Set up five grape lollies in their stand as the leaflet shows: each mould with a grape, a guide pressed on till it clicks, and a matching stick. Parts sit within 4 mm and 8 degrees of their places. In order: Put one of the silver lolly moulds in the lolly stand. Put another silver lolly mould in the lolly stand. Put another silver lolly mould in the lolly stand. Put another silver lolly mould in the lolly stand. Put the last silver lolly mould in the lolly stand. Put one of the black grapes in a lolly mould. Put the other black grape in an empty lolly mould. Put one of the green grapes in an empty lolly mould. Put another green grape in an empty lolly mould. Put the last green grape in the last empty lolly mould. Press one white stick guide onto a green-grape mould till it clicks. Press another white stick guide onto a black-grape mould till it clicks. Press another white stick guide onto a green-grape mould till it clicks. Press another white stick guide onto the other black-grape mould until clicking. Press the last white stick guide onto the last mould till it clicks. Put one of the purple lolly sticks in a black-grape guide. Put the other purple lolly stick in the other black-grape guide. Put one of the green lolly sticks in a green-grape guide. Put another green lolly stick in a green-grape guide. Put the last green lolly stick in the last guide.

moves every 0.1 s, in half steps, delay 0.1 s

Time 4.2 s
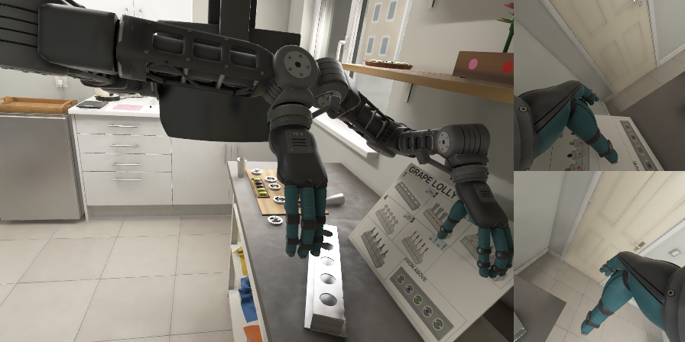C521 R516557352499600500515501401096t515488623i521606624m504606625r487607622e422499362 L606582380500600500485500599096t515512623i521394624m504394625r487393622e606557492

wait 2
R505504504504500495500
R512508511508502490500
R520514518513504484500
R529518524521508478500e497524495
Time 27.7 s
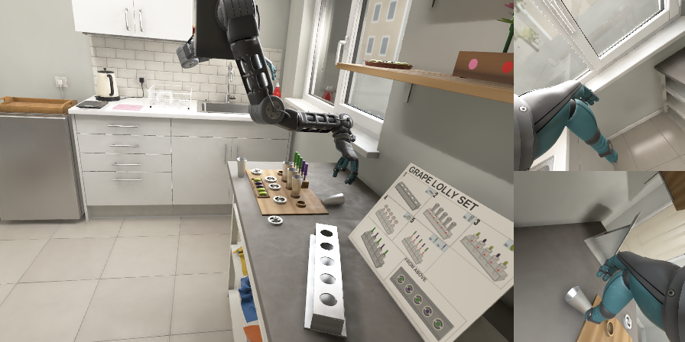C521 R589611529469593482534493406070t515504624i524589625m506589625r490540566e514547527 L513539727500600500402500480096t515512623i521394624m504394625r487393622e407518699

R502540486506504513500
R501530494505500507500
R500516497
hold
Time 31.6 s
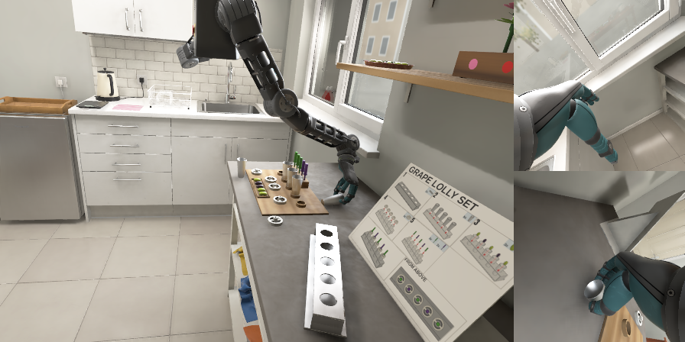C521 R589629527461591486532499405037t515520624i524573625m507572625r490540565e522542533 L513539727500600500402500480096t515512623i521394624m504394625r487393622e407518699

Rt501518496i499491498m499492497r500500497
Rm500492498r500500497
Rr500500497
Rr500500497
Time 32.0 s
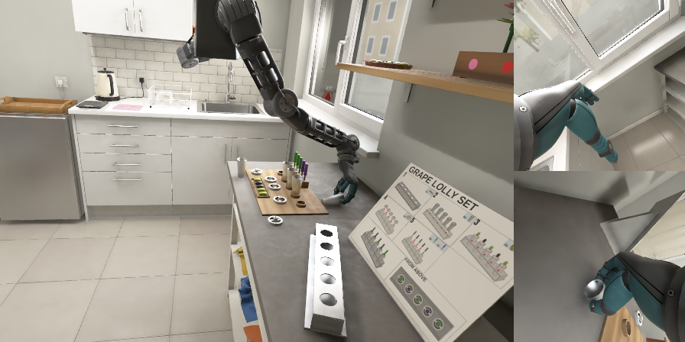C521 R589629527461591486532499405036t515521624i524573625m507571625r490540561e522542533 L513539727500600500402500480096t515512623i521394624m504394625r487393622e407518699

R500492500
R500478500r500501497
R497458500
R493434497
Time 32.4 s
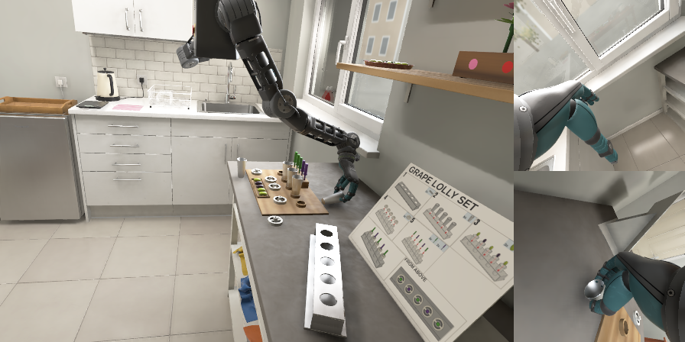C521 R589626527461591486532499405035t515521624i524572625m507571625r490541557e521543532 L513539727500600500402500480096t515512623i521394624m504394625r487393622e407518699

R486422498t502517497r500501499
R479422495e468516464 L500500500
R479434498
R483452497
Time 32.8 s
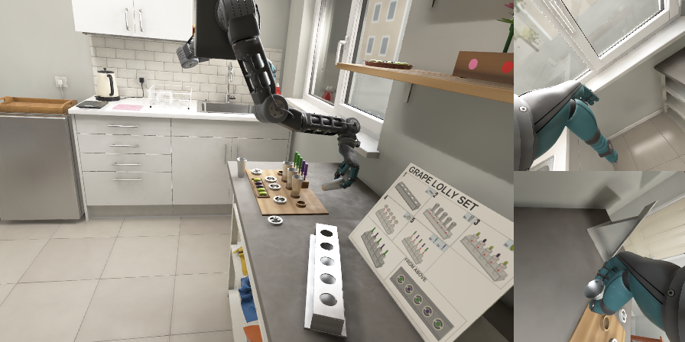C521 R585609526462591486532499405035t515521624i524573625m507571625r490542556e512547524 L513539727500600500402500480096t515512623i521394624m504394625r487393622e407518699

R490474500
R494490499
hold
hold
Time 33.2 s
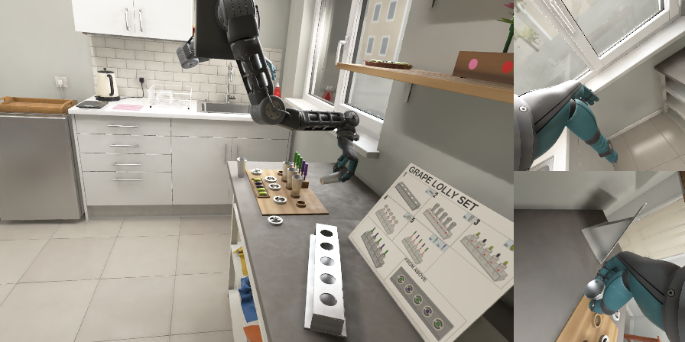C521 R584605526461591486532499405035t515521624i524573625m507571625r490542556e511548523 L513539727500600500402500480096t515512623i521394624m504394625r487393622e407518699

hold
B500498496
B500492484
B500484467
B500476451
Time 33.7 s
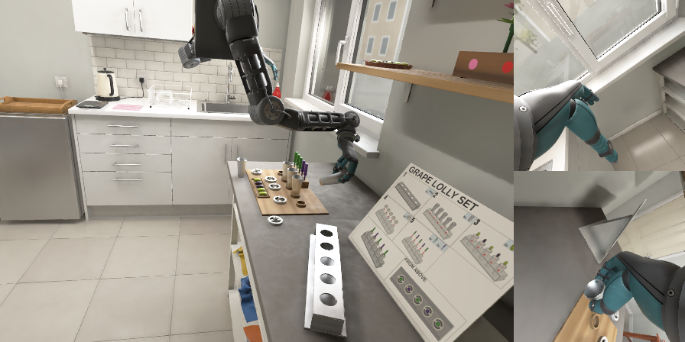C521 R582605521461591488529500404035t515521624i524573625m507571625r490542556e510548521 L517538724500600500401500483096t515512623i521394624m504394625r487393622e409518699

B500469439
B502465432
B504464430
B505466433
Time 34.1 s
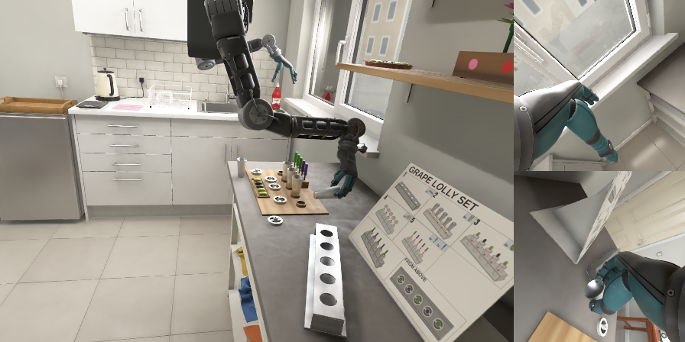C521 R569605481459591496509499400035t515521624i524573625m507571625r490542556e497548496 L547539694500600500400500504096t515512623i521394624m504394625r487393622e438518691

B506471440
B506477453
R502500503 B505485478
B503493497
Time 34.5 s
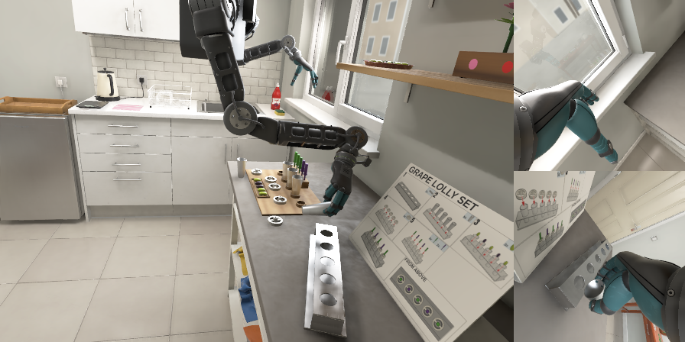C521 R557605458459591501495500400035t515521624i524573625m507571625r490542556e488548483 L564539671500600500401500517096t515512623i521394624m504394625r487393622e454518684

hold
hold
hold
hold
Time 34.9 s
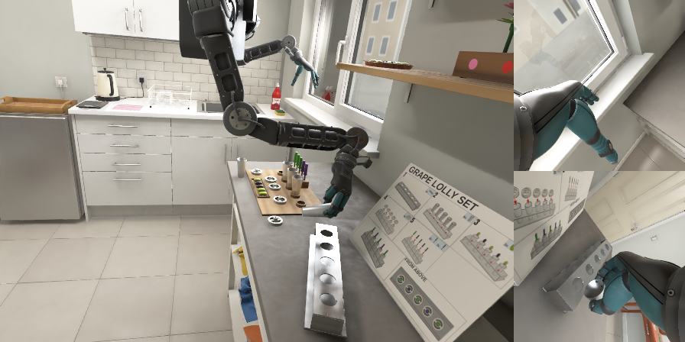C521 R558605458459591501496500400035t515521624i524573625m507571625r490542556e489548481 L564539671500600500401500517096t515512623i521394624m504394625r487393622e455518682

hold
R498498494499500496500
R496498488499498488500
R492496479499498478500
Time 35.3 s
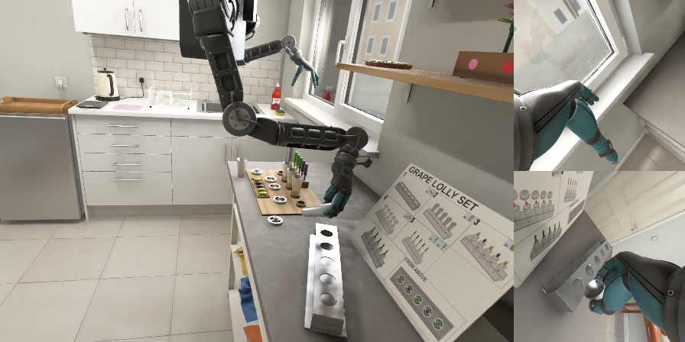C521 R558605456462593501496499400035t515521624i524573625m507571625r490542556e487548480 L564539671500600500401500517096t515512623i521394624m504394625r487393622e455518682

R489496471499498471500
R487494465499496464500
R485492462499496464500t503517496m499492498r500501500
R484492460499496464500
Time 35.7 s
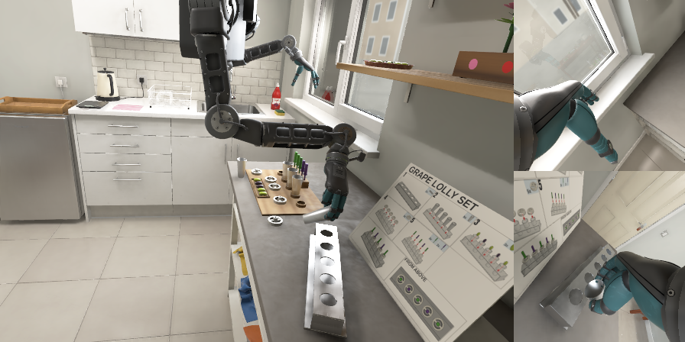C521 R556604450485599500498500400035t515521624i524573625m507571625r490542556e473551476 L564539671500600500401500517096t515512623i521394624m504394625r487393622e455518682

R487492460498496462500
R487494460500498461500
R486494459501498463500
R486494456501496463500e430488481
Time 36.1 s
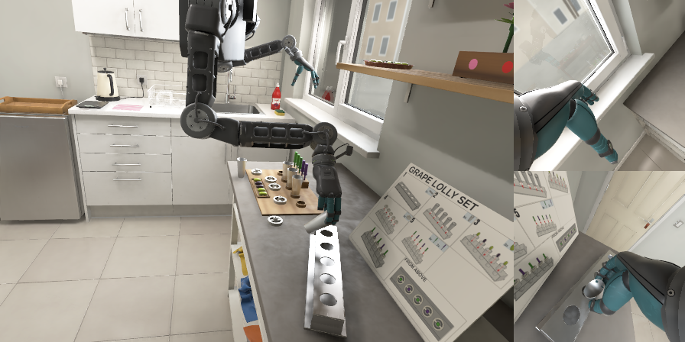C521 R555602441512599500500500400035t516521624i524573625m506571625r490543556e457550473 L564539671500600500401500517096t515512623i521394624m504394625r487393622e455518682

R487494453499496464500e432484479
R487494453499496464500e436484486
R487494453501498463500t500517496m500493498e440484491
R486496452501498463500
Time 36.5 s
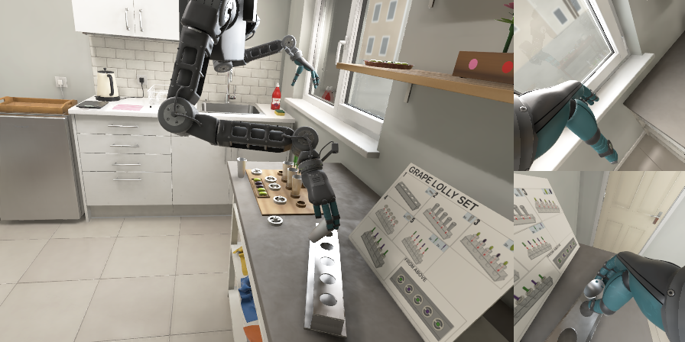C521 R553601431538593501503500400035t516521624i524573625m506571625r490543556e444547470 L564539671500600500401500517096t515512623i521394624m504394625r487393622e455518682

R485494447501496463500
R485494447501496463500
R483496444502496462500
R483496441502498462500e469486497
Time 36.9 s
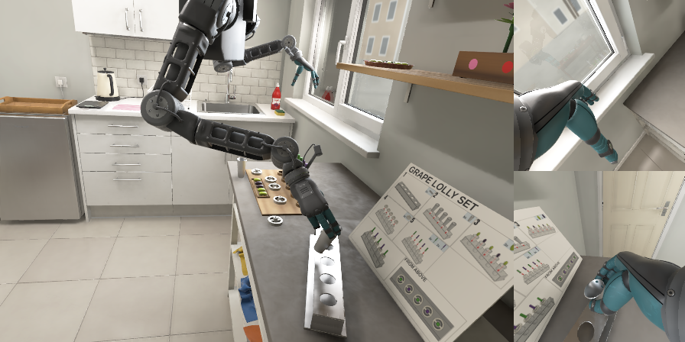C521 R551599422558581503505500400035t515521624i524573625m506571625r490543556e436544469 L564539671500600500401500517096t515512623i521394624m504394625r487393622e455518682

R484494435501498463500
R485494430501496463500
R483494427502496462500
R481490413504498463500
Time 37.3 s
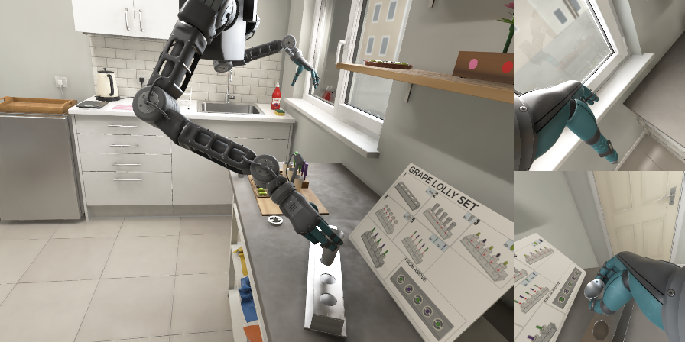C521 R548598408578562506508500400035t515521624i524573625m506571625r490543556e432542468 L564539671500600500401500517096t515512623i521394624m504394625r487393622e455518682

R481488406503498466500
R484492411502498474500
R484498425500498483500
R491510452
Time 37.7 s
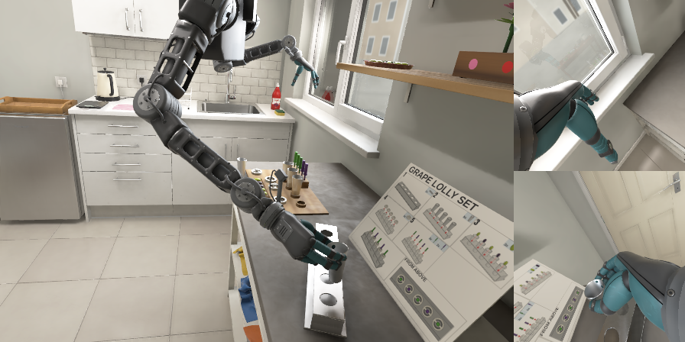C521 R545595388590543509510500400035t515521624i524573625m506571625r490543556e436539460 L564539671500600500401500517096t515512623i521394624m504394625r487393622e455518682

R496520476500500497500
R500518493
R500508497500502500500
hold
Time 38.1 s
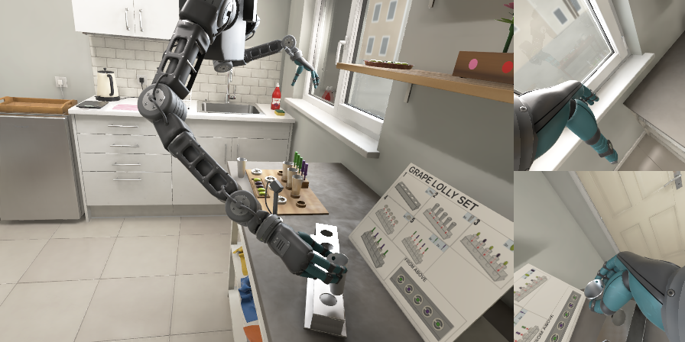C521 R544598384591541509510500400035t515521624i524573625m506571625r490543556e439540458 L564539671500600500401500517096t515512623i521394624m504394625r487393622e455518682

hold
hold
R498500501500500503500
R498502501500500507500
R498506501499500516500
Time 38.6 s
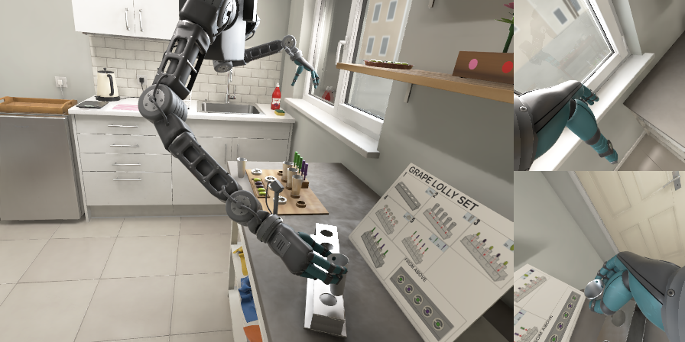C521 R544598385590543508509500400035t515521624i524573625m506571625r490543556e439539458 L564539671500600500401500517096t515512623i521394624m504394625r487393622e455518682

R500508503499500520500
R500508503500500517500
R498508501500500514500
hold
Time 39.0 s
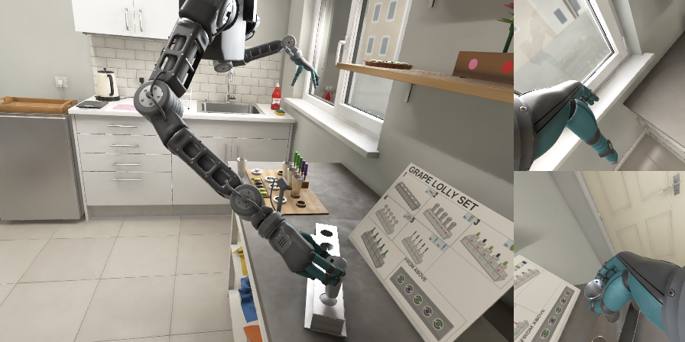C521 R544600385585552508509501400035t515521624i524573625m506571625r490543556e437537455 L564539671500600500401500517096t515512623i521394624m504394625r487393622e455518682

hold
hold
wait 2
R500504500
R501512502
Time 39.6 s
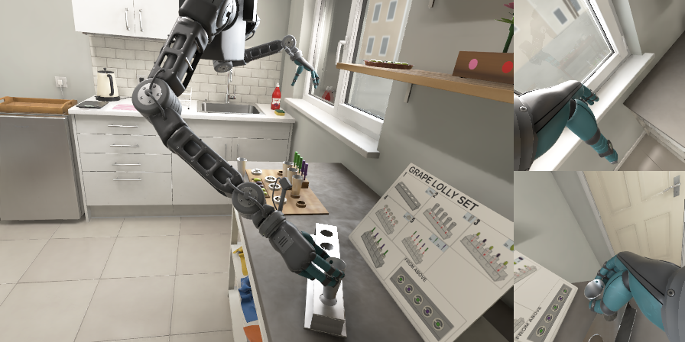C521 R543601385583555508509501400035t515521624i524573625m506571625r490543556e437536454 L564539671500600500401500517096t515512623i521394624m504394625r487393622e455518682

R501526502
R501538502
R498548501
R500550500
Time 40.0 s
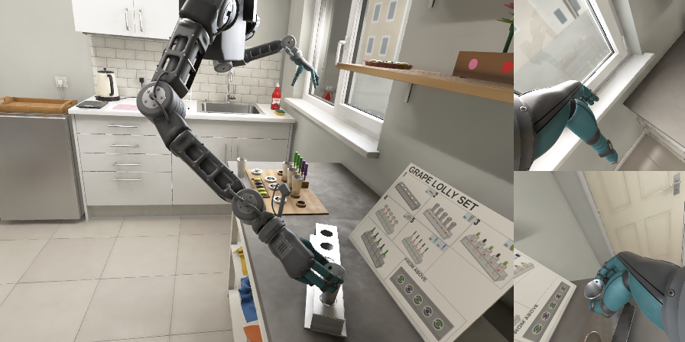C521 R544607385583555508509501400035t515521624i524573625m506571625r490543556e442539456 L564539671500600500401500517096t515512623i521394624m504394625r487393622e455518682

R500540500
R500526500
R500512500
hold
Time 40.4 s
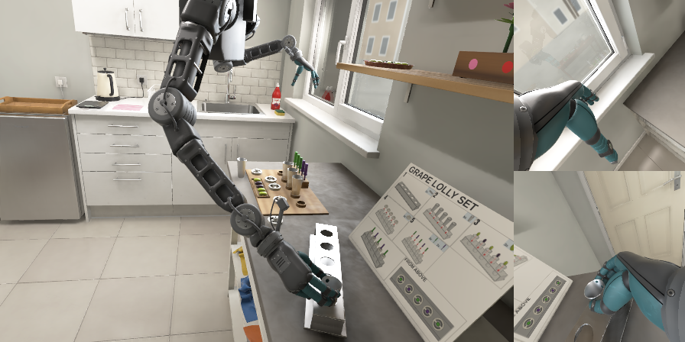C521 R543615385583555508509501400035t515521624i524573625m506571625r490543556e446541458 L564539671500600500401500517096t515512623i521394624m504394625r487393622e455518682

hold
hold
Rt501509499i499496500m500496499
R500498500t500499500i500499500m500499500
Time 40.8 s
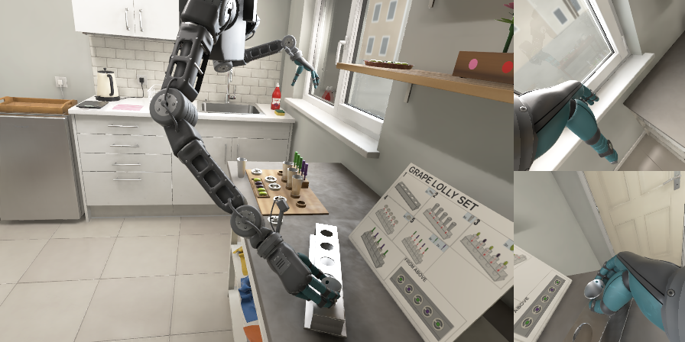C521 R544615385583555508509501400035t515521624i524573625m506571625r490543556e446541458 L564539671500600500401500517096t515512623i521394624m504394625r487393622e455518682

Rt500498500i500502500m500502500
Rt500496500i500504500m500504500
R499498498t500491500i500511500m500512500r500499502
R500494500t500485500i500515500m500516500r500499505
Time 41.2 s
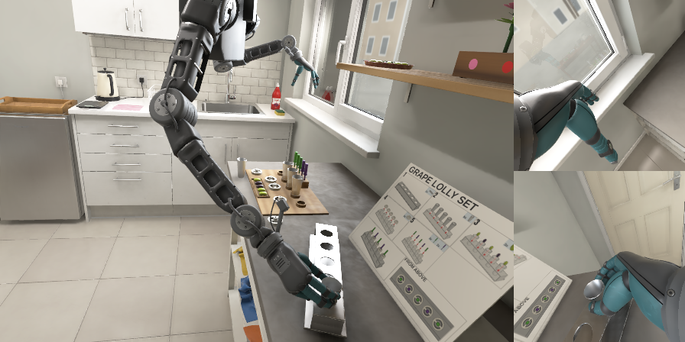C521 R544614385583555508509501400043t515518625i524576626m506575626r490543556e446541458 L564539671500600500401500517096t515512623i521394624m504394625r487393622e455518682

R498480501t500488500i500511500r500499505
R499464506t500494500r500499506
R501452522499496506500r500499505
R503450547499492508500r500499504
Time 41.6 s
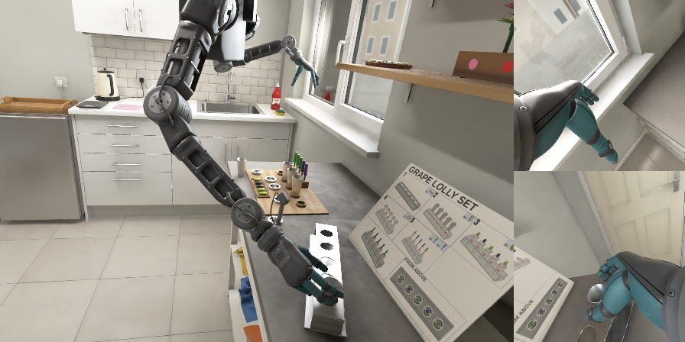C521 R543608387582556509510501401069t515505625i524589626m506589626r490541564e440539457 L564539671500600500401500517096t515512623i521394624m504394625r487393622e455518682

R505464577498486514500e443472491
R504484600498484518500e448472492
R505492609495482521500e458474495
R505494611495482521500
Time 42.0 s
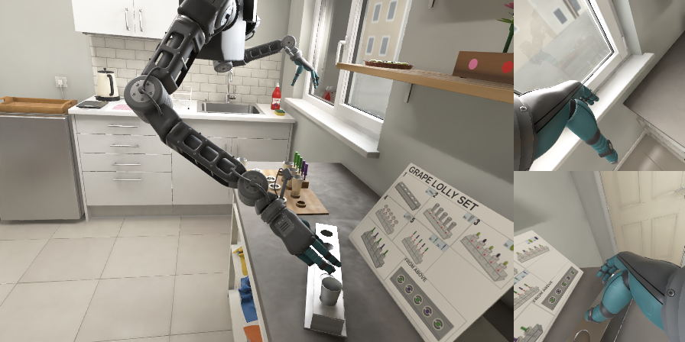C521 R544603406573566515520501402070t515505625i524589626m506589626r490540566e429534456 L564539671500600500401500517096t515512623i521394624m504394625r487393622e455518682

R505494611495482521500
R504494610495482521500
R505494611495482521500e489486491
R507494610493482522500e495490489
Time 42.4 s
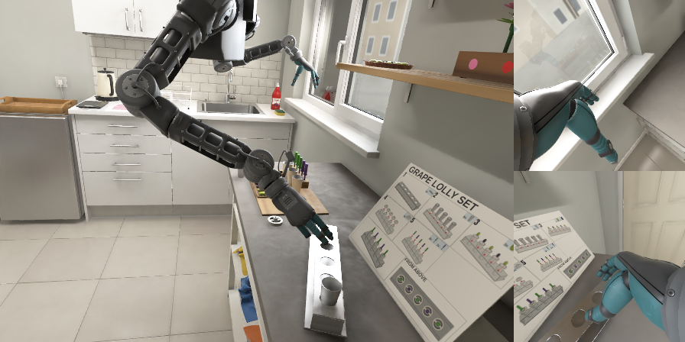C521 R544602427562576520531500405070t515505625i524589626m506589626r490540566e425531456 L564539671500600500401500517096t515512623i521394624m504394625r487393622e455518682

R507494610492482520500e503498493
R505494611492480520500e507504500
R506494613492480520500e512510504
R506496613491482519500e520518508
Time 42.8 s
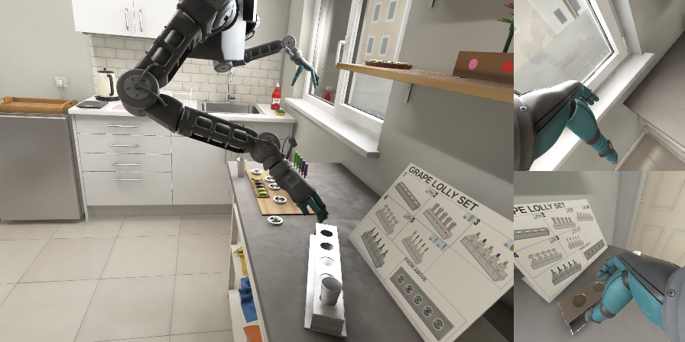C521 R545601454545587523545501410070t515505625i524589626m506589626r490540566e426532456 L564539671500600500401500517096t515512623i521394624m504394625r487393622e455518682

R506496613488482518500e524524513
R506494613489482520500e529530521
R506494613489482520500e532534529
R506494613488482518500e537538535
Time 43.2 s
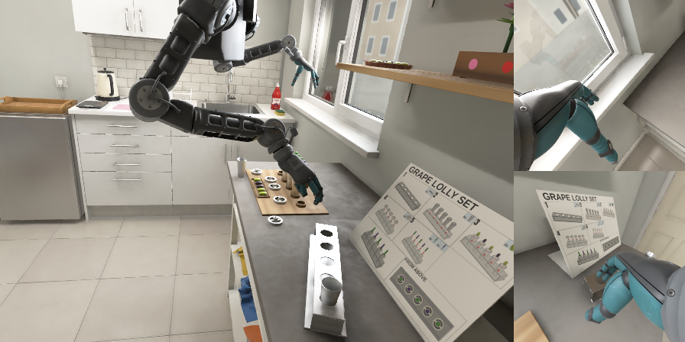C521 R545600477530593520556500417070t515505625i524589626m506589626r490540566e432538461 L564539671500600500401500517096t515512623i521394624m504394625r487393622e455518682

R504496614488482518500e540540543
R506496613488484518500e543540551
R506496613487484516500e547538557
R504496614487482516500e548536562
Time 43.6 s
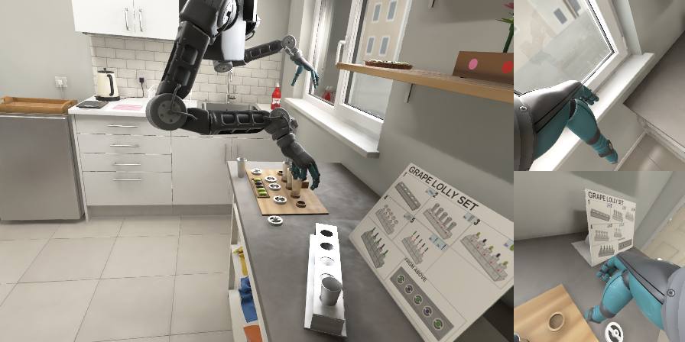C521 R546599498517597514564500423070t515505625i524589626m506589626r490540566e438544468 L564539671500600500401500517096t515512623i521394624m504394625r487393622e455518682

R504496614485482518500e552534566
R505496611484482516500e553528568
R505500601486484512500e548522564
R504504585490488510500e550514543
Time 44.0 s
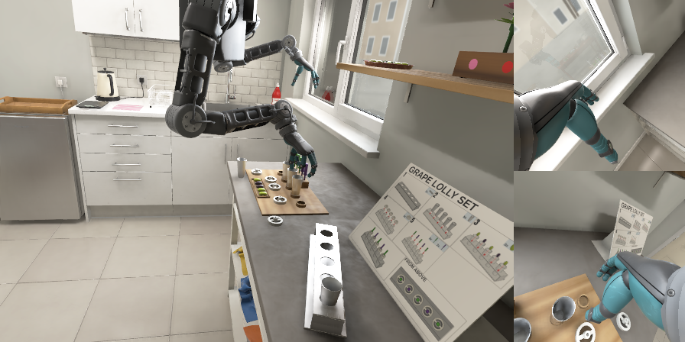C521 R546599524504600504574500433070t515505625i524589626m506589626r490540566e451552485 L564539671500600500401500517096t515512623i521394624m504394625r487393622e455518682

R502514555493492507500e546508514
R502522528496496505500e530502501
R499518508
hold
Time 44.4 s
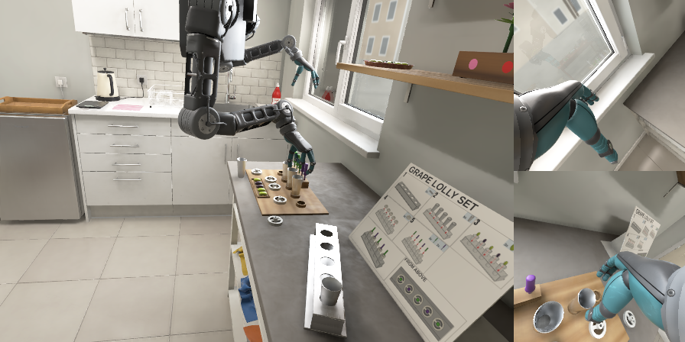C521 R546602532500600500577500436070t515505625i524589626m506589626r490540566e458553487 L564539671500600500401500517096t515512623i521394624m504394625r487393622e455518682

R500502500
hold
R500500500
hold
hold
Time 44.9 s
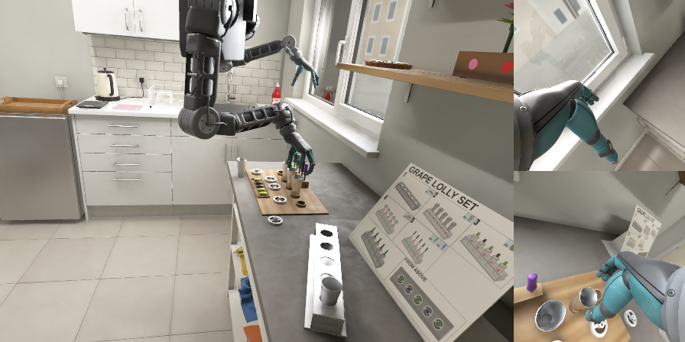C521 R546602532500600500577500436070t515505625i524589626m506589626r490540566e458553487 L564539671500600500401500517096t515512623i521394624m504394625r487393622e455518682

hold
R501506502t500503500i500496500m500495500
R501514502
R500526503499500498500t500503500i500496500m500495500
R500534503t500503500i500496500m500495500
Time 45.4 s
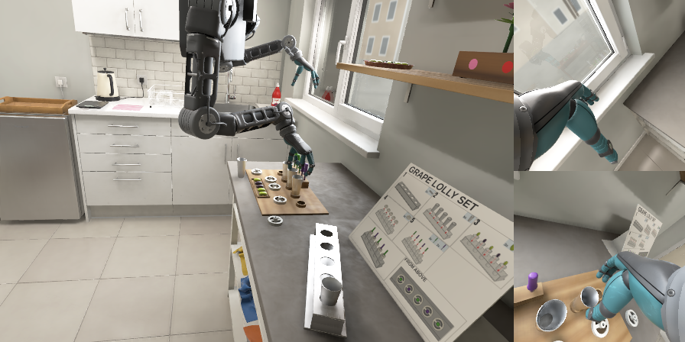C521 R546605532500600500577500436063t515507625i524585626m506584626r490540566e458553488 L564539671500600500401500517096t515512623i521394624m504394625r487393622e455518682

R500534503t500503500i500496500m500495500
R501530502t500503500i500496500m500495500
R502524499t500504500i500495500m500495500
R500516500t500504500i500495500m500494500
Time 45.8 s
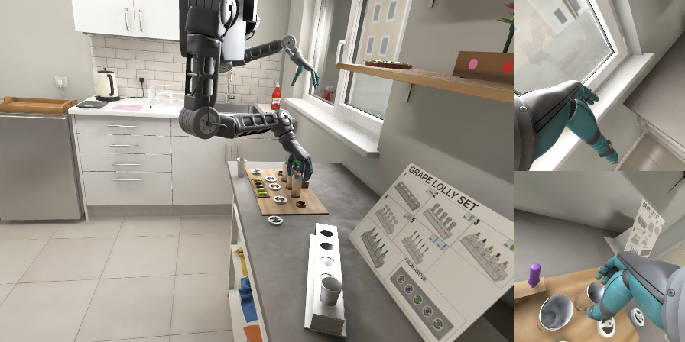C521 R546611533500600500577500436055t515510625i524581626m506579626r490540566e458553489 L564539671500600500401500517096t515512623i521394624m504394625r487393622e455518682

R500508500t500504500i500495500m500494500
R500502500t500504500i500495500m500494500
Rt500504500i500494500m500494500
Rt500505500i500494500m500494500
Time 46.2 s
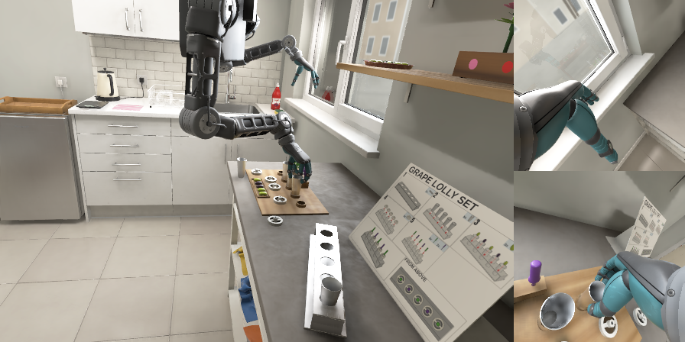C521 R546612533500600500577500436041t515516625i524573626m506570626r490540566e458553489 L564539671500600500401500517096t515512623i521394624m504394625r487393622e455518682

Rt500505500i500494500m500494500
Rt500500499i500494500m500500499
Rt500502500i500499500m500498499
Rt500508499i500498499m500496498
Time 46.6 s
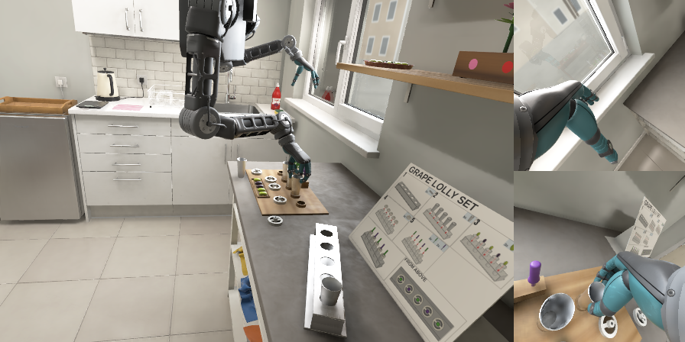C521 R546612532501600500577499436038t515515625i524568626m506569626r490540566e458553489 L564539671500600500401500517096t515512623i521394624m504394625r487393622e455518682

R500498500t501512499i500497499m500494499r500500497
R500482500
R500464497i499496499r500500497
R500456486m500494498r500500497
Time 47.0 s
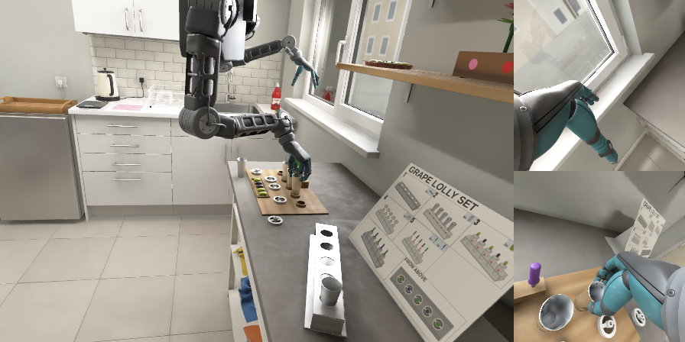C521 R546609532501600500577500436036t515517625i524569626m506568626r490540563e457553488 L564539671500600500401500517096t515512623i521394624m504394625r487393622e455518682

R500456468e496496473
R500468441r500500497e492492454
R503482414500502500500e485486440
R502490396500504500500r500501497e478482434
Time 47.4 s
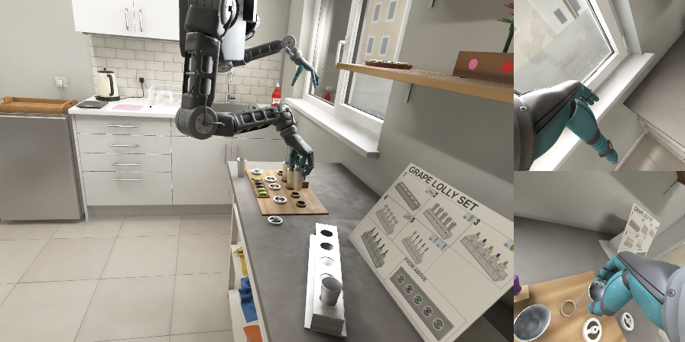C521 R547602521501600500576500436036t515517625i524568625m506568626r490541559e455552480 L564539671500600500401500517096t515512623i521394624m504394625r487393622e455518682

R501492390e476478431
R501492390500504500500e478474430
R502490388r500501499e481468431
R502490388498504501500e481464435
